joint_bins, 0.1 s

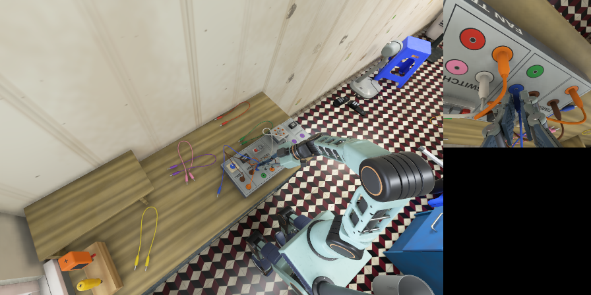R joints -20 16 -49 137 69 50 -133, 420 -7 77, 36 45 -82, -78 62 0, 11. Torso joints 309. Base. Camera 248 396 952, 36 -30 -88, -58 -81 4

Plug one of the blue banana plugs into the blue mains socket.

129 130 129 128 130 128 126 0 128 128 128 128
